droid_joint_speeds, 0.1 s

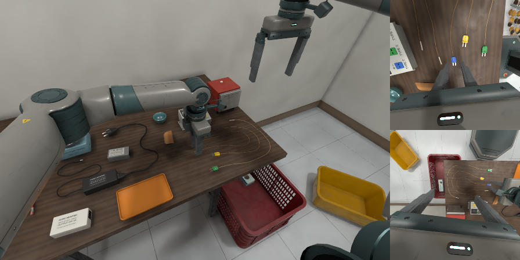R joints 124 58 -109 93 -72 99 -146, 585 -431 299, 0 0 -100, 0 100 0, 128. L joints 87 -6 -97 77 88 -82 0, 569 -167 33, 0 0 -100, -99 -11 0, 36. Torso joints 654. Camera 134 -27 583, 68 -21 -70, -30 -96 0

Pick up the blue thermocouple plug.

[0.00, 0.00, 0.00, 0.00, 0.00, 0.00, 0.00, 0.00, -0.01, 0.00, -0.01, 0.00, -0.01, 0.01, 0.00, 0.75, 0.000]
